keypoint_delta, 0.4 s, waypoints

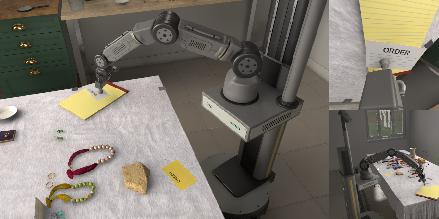R -337 783 1145, -27 96 6, -90 -27 35, 0. Base. Camera 843, -1 62 79, 100 2 0

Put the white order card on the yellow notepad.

R499501499 B481440522
